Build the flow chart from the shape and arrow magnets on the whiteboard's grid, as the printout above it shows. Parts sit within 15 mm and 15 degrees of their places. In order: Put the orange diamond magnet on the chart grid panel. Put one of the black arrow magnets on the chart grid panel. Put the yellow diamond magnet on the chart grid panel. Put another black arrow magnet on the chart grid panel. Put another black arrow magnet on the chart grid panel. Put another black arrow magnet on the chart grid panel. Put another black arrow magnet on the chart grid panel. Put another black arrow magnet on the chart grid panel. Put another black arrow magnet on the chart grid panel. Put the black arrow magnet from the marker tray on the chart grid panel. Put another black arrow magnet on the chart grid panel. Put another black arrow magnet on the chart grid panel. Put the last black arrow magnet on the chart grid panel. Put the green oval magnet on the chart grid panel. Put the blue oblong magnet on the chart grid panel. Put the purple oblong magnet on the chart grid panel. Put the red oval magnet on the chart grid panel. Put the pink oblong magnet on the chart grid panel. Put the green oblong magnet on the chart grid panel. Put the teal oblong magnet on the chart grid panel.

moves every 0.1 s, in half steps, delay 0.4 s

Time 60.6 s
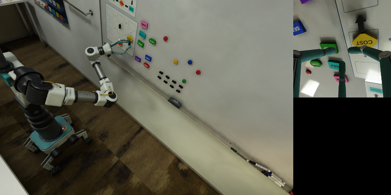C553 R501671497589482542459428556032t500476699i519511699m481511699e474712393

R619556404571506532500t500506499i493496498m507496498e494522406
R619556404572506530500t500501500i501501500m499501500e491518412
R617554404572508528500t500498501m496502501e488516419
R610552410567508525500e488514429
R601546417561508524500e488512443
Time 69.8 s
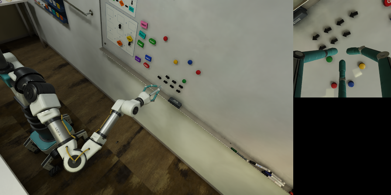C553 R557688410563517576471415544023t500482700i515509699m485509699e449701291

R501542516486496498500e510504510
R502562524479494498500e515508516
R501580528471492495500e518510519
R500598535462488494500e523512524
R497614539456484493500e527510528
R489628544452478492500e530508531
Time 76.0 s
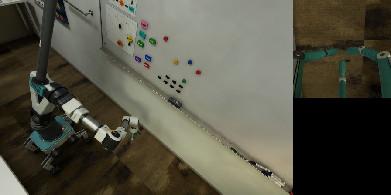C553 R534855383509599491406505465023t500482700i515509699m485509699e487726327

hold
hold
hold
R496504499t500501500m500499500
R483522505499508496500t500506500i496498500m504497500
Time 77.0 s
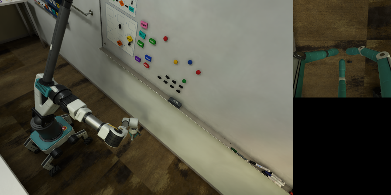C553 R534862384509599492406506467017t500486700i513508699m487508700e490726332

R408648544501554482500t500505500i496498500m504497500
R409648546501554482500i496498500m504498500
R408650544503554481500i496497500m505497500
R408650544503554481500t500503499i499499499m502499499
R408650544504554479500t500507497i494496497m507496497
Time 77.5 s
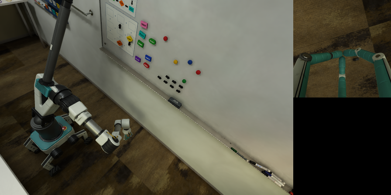C553 R519887390514598487401514497002t500495700i507505699m493504700e485755330

R408648544504552479500
R412638542504550479500t500506498
R419626538505544481500
R434602532504536485500
R450580525504528487500
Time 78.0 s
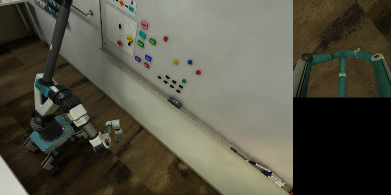C553 R502917399521596482410526535000t500496700i506504699m495504700e466791338

R470548515
hold
Rt500505498
hold
hold
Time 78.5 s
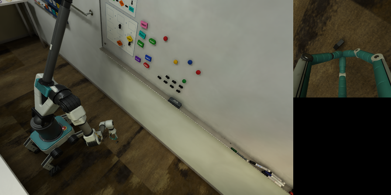C553 R488940405526594478426534558000t500496700i506504699m495504700e447812354

hold
R500498498m506496497
R504498497
hold
R504498497t500504498
hold
Rm505497498
Ri495497498
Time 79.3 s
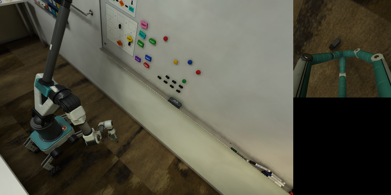C553 R487942406527594478427534560000t500496700i506504699m495504700e445814356

hold
R502506498
R507526495
R511542492
R511542492
R508530490
R512514488
R518504485
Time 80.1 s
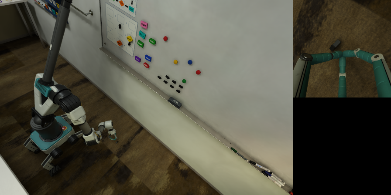C553 R488944405527594478427534560000t500496699i506504699m495504700e445814357

R521498482
R523494480
R523494480
R521488480t500503498i496497498m504498498
R512474490t500496499i501500499m499501499
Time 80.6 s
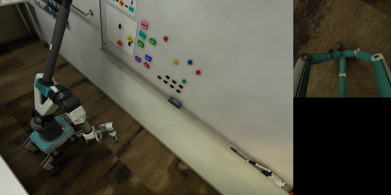C553 R491950403527594478427534560000t500496699i506504699m495504700e444816361

R502458498t500488500i508504500m492505500
R494448503t500485501i510506501m489507501
R494444503t500490501m491505501
R494444503i504502500
R497450505m499500500
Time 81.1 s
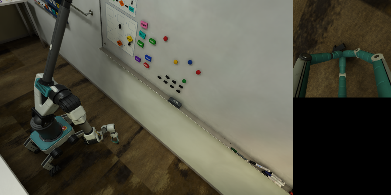C553 R495949399527594478427534560000t500495699i506504699m494504699e446814359

R494466503
hold
Rt500501500m501499499
hold
Rm500499500
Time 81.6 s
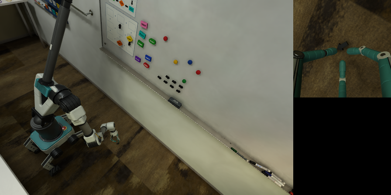C553 R494939400527594479427534560025t500481700i516510699m484511700e449810351

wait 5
R497500496511514492500
R496502490526528483500
R493506481546550472500
R492510475561564465500
R491512471575574463500
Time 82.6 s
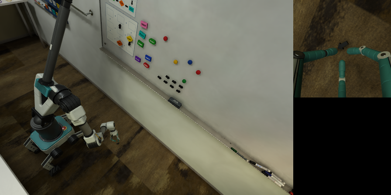C553 R494937400527594478427534560024t500482700i516510699m484509700e449810350

R491514469581576466500
R491514471576568472500
R491514473569558478500
R492514479558544484500
R488514480543532490500
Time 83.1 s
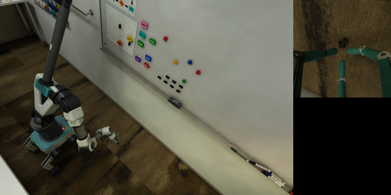C553 R494939398540591499462517591024t500482700i516510699m484509700e436810341

R496508489531522493500
R494508489524518496500
R490506492516512497500
R484506493
R491500495504502499500
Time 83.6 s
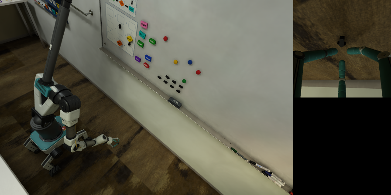C553 R494941395555581520497478598024t500482700i516510699m484509700e407815344

R498496498
hold
hold
R515514504498508498500
R524534508498512498500
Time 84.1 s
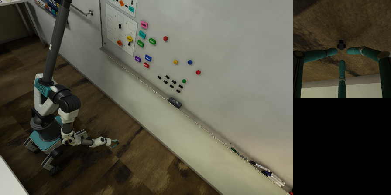C553 R493942394557579524503469595024t500482700i516510699m484509700e392820360

R520544513500512500500
R508542509
R499532504
R499522504
R498512502
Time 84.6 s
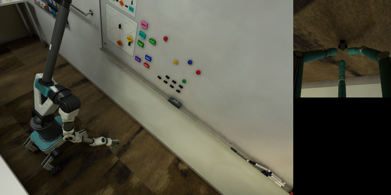C553 R495944394558579522506469595024t500482700i516510699m484509700e393822368

hold
R498504502
Rt500498501
Rt500497501i501499501
hold
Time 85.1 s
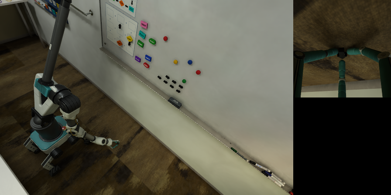C553 R496951395558579520509469595023t500483699i516510699m484509700e397824382

Ri501498501
R498502502t500496502
Rt500502501i497496500m505497500
Rt500503501i496497500
R500502502t500504501i496497500m505497500
Rt500504501i496498500m504498500
Rt500501499i496497498m504498498
Rt500504498i491493496m508496497
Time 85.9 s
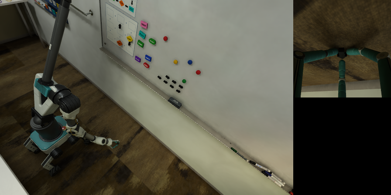C553 R496951395558579520509470595020t500484699i514509700m485509700e397824383

R500494500m507496497
R500484498i493494497m506497498
R500470498t500505498m505498498
R502456498t500504498i495495497m502500499
R500456500t500503499i496495498m498502501
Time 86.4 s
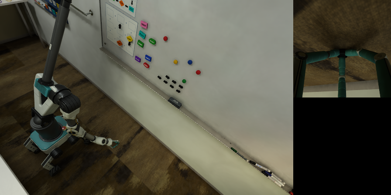C553 R496951395558579520509469595010t500488699i510507699m491505699e398824383

R496470503i496494498
R497484505m498501501
Rt500503499i498495498m501499499
hold
hold
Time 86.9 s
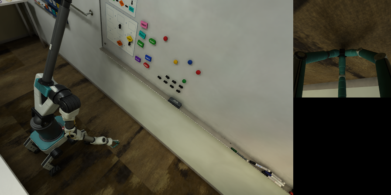C553 R497946395558579520509470595008t500488698i509507699m494504698e394822372

R511482506498498498500i497496499
R496480511496496501500
R484474515494494503500e555472373
R464480514495494505500e555468385
R456466526491490508500e560462390
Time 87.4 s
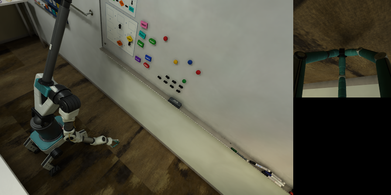C553 R496944395558579520509469595008t500487699i510506699m494504697e394822368

R439452537486484513500e563458398
R426434552481478518500e567456405
R407424561477474522500
R400416568476472525500
R399412570476470526500
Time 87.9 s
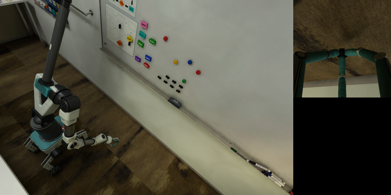C553 R494941398557580519507472596008t500487699i511506699m494504697e402817348

R401410570476470526500
R405408571478468526500i496495498m501499500
R409408571480468524500t500504499i495495498m502498500
R416414565481470522500t500505498i494494497m503498499
R425424558483474521500t500506498i493494497m504498499
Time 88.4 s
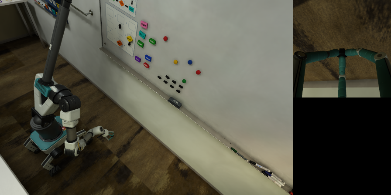C553 R476926410543589515492487599008t500487699i511506699m494504697e414809332

R439438547487478517500
R456454536492484514500t500504499i496495498m500500501
Rm499500500
R490486510
Rm500500499
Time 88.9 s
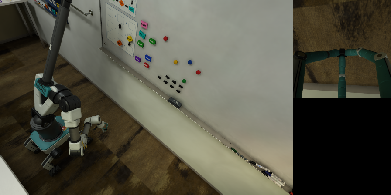C553 R456909423525596509472498596007t500488698i510506699m495503697e423808332

hold
hold
B497500499
B488503494
B477506488
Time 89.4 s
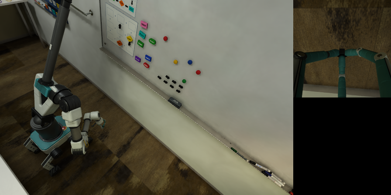C553 R450904427519598507466500594007t500488698i510506699m494503697e425809335

B472507486
B479505490
hold
R500500500498500500500
hold
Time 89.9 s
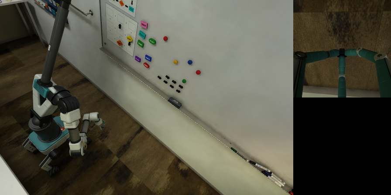C553 R448904423519598507467500594007t500488698i510506699m494503697e420809331

hold
hold
hold
R500494500
R502486502e500494502
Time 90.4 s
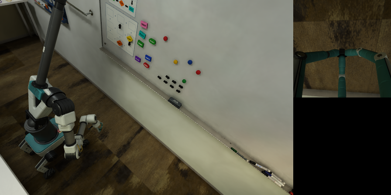C553 R444904417519598506469500595007t500488698i510506699m494503697e415809326

R503474504502500498500e500484502
R503460506e498472502
R503448504e498462500
R503436504e500456500
R500430502e500452498
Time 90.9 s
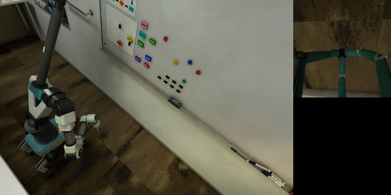C553 R444903417519598506469501595007t500488698i510506699m494503697e415809326

R500430502500500500500e500450498
R500434502e500450498
R500440500e498450498
R498442500e498450498
R498444498e498450500
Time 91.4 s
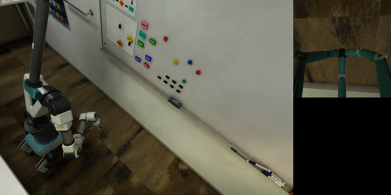C553 R445893418520598507469500595007t500488698i510506699m494503697e415802326

R498442500e498448500
R500440500e498446500
R500438500e498444500
R498438498e498444498
R498440498e498444498
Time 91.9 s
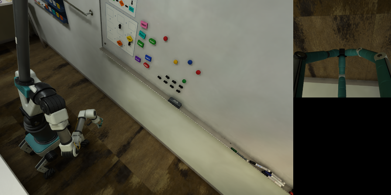C553 R445879419520598507469500595007t500488698i510506699m494503697e414792326

R497442496e498444498
R498440498e498444498
R498442498e498444498
R498442498e498444500
R497442496e498444500
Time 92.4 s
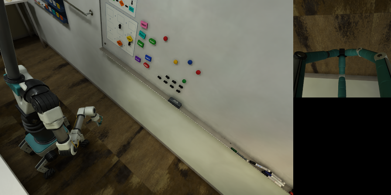C553 R445867419520598507469500595007t500488698i510506699m494503697e413781326

R495442497e500444500
R495444497498500500500e500446500
R495450497e498446500
R495458497498500502500e496446503
R495468497e496454503
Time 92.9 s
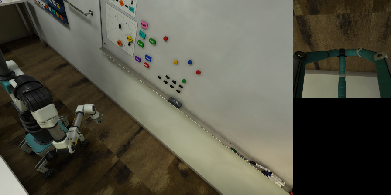C553 R445856418520598507469500595007t500488698i510506699m494503697e413770326

R495480497e498470500
hold
hold
hold
hold
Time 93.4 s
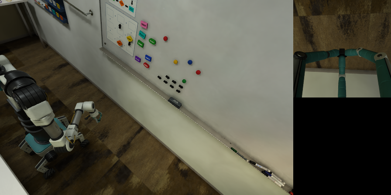C553 R444847417519598506469500595007t500488698i510506699m494503697e412759326

R500494502
R505490505500498498500
R513482514497496496500
R524472522495492495500
R534460535495488493500
R546448545495482493500e552492540
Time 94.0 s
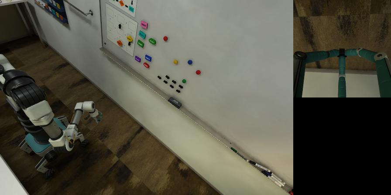C553 R444847417519598506469500595007t500488698i510506699m494503697e412757326

R556434555492478489500e563488548
R566418564489474486500e573484558
R571404571489470482500e579480567
R577386578486466480500e584472573
R582370583485460474500e588464574
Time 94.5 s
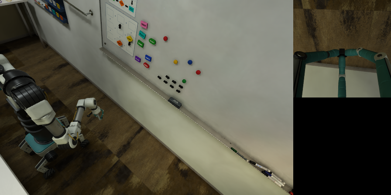C553 R450841423522597504462504592007t500488698i510506699m494503697e416757331

R586352586484454468500e592452575
R587332590485448462500e598442570
R587306592487442451500e602428561
R587274592490434441500e608414546
R585238589493424426500e613394521
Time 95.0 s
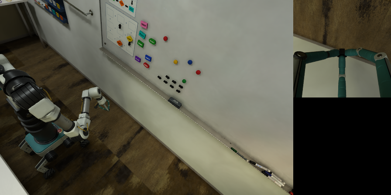C553 R466820438535594503443519580007t500488698i510506699m494503697e432753344

R575208578502418416500e613378486
R557204561509422413500e603372452
R535220541518430418500i495494498m502499500e585376428
R518246521522442427500t500505499i495493498e566382415
R503268506524452439500t500506498i494492497m503498499e552388412
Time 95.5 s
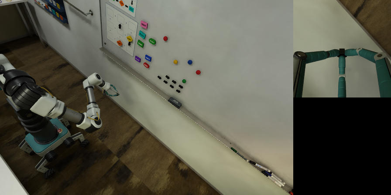C553 R486776458564575519428550548007t500488698i510506699m494503697e452738356

R493288495525462447500e540394416
R485304484525470455500e529402424
R480326479524476461500i493493497e521412431
R479350475521484468500e514424443
R479380475516488475500e508438454
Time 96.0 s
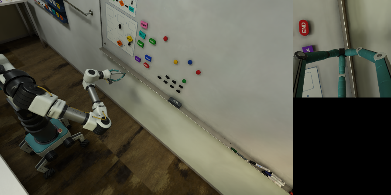C553 R494720468576532557446579528006t500488699i510506699m495502697e469714345

R482412481511494482500t500503499i496494498m499501500e505456469
R485442486508496488500e502470475
Rt500504499
Rt500504499i495496498
hold
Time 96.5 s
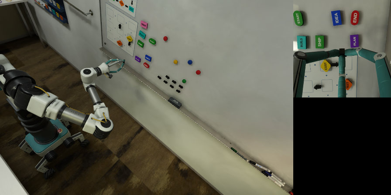C553 R490686464571505570462586533006t500488698i510506699m495502697e474697333

R498496500
Ri496495498
hold
hold
hold
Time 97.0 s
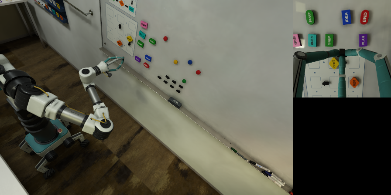C553 R489681463570500571464586535007t500488699i510506699m494503697e475694331

R494496499
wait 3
R508514511500492500500
R525534524500484500500
R548564542500470500500
R565584556500460500500
R576600564500452498500
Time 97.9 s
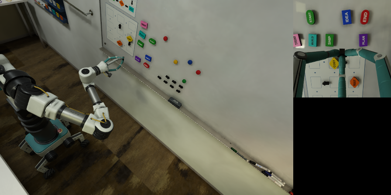C553 R489681463570500571464586535007t500488699i510506699m494503697e475694331

R576604564500450498500
R560588551498460500500i495494498m501499500
R541566536496472501500t500505499m502499500
R524540522496480501500i494493497
R518526519498484500500t500504499i496494498m500500501
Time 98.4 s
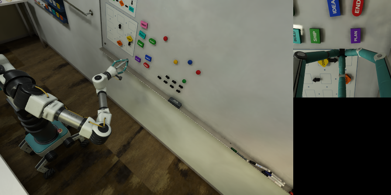C553 R499694474553499585458586528007t500488699i510506699m494503697e473693324

R512520520500486500500e486550513
R514522520500488500500e478572516
R509520529498488498500e461614531
R514522524498488498500e431660549
R528534520498486500500
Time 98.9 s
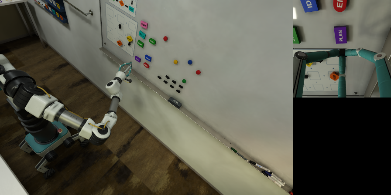C553 R506706481536500593453587518007t500488699i510506699m495503698e471698325

R544550517498482500500
R552566521500476502500
R546560531502474500500
R537546536504478499500
R531522535502486500500
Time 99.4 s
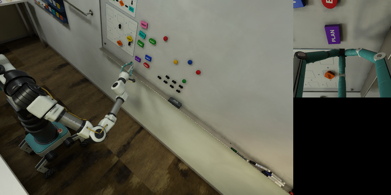C553 R509712487527501596452587513007t500488699i510506699m495503698e463720332

R524508532
R519498527500500500500t500503499m501499499
R511496518500506500500t500502499i497496498
R506496511500514498500t500501500i499499500m499500500
R501500506498524500500t500501500i500501500
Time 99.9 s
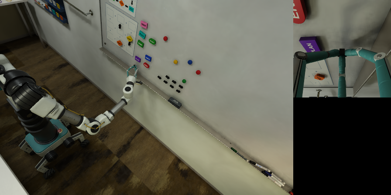C553 R517723493512500599450587506007t500488699i510506699m495503698e450740353

R500500502498538500500t500499500i501501500m500500501
R500496500500546500500t500498500i502501500m500501501
R502494500500544498500t500498500i503501500m500501501
R499490504504534497500t500494500i505503500m496504501e581400443
R504490497502528498500t500490500i507504500m491508502e591374454
